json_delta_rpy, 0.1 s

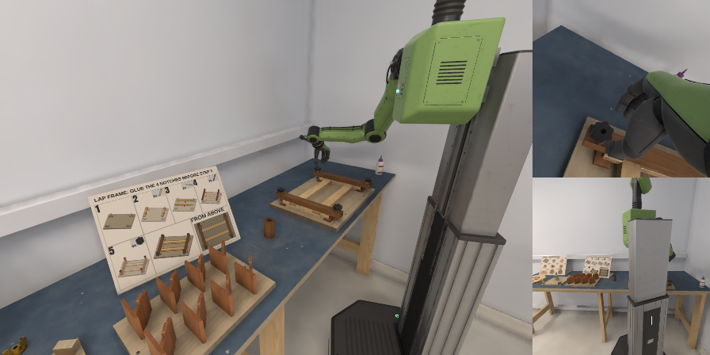R 366 -527 122, 5 -9 -99, -55 -84 4, 46, tips 15 16 124, 24 78 126, 6 77 125, -10 40 65. Base. Camera 323 822 567, 24 -90 -37, -97 -25 -3

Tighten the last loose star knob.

{"arm": {"position": {"x": -12.5, "y": 11.6, "z": 10.7}, "rotation": {"roll": -1.9, "pitch": -1.1, "yaw": 2.4}}}
